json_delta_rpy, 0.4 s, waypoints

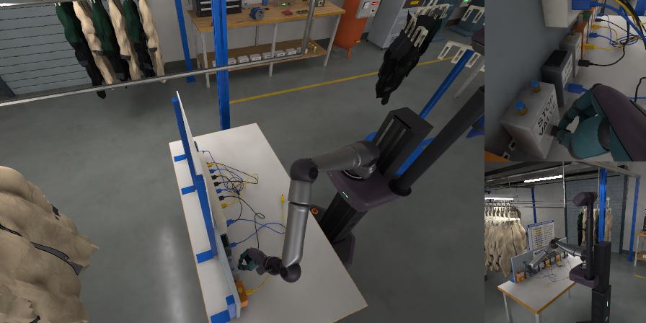R 679 176 64, 62 0 -78, 0 -100 -1, 0, tips 12 40 123, 17 55 123, 7 44 64, -10 43 57, -21 41 52. Base. Camera 790 452 1087, -23 -61 -76, -94 34 1

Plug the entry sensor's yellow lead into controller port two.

{"arm": {"position": {"x": -1.5, "y": 2.2, "z": -2.5}, "rotation": {"roll": 0.2, "pitch": 0.3, "yaw": 0.2}, "grip": 0.21, "thumb": {"thumb_x": 2.7, "thumb_y": -17.6, "thumb_z": 1.3}, "index": {"index_x": -2.2, "index_y": 16.4, "index_z": 2.0}, "middle": {"middle_x": -0.8, "middle_y": -0.4, "middle_z": 7.1}, "ring": {"ring_x": 0.0, "ring_y": -2.5, "ring_z": 8.4}, "little": {"little_x": 0.8, "little_y": -1.6, "little_z": 6.6}}, "base": {"forward": -0.2, "left": -0.1, "turn_left": 0.0}}
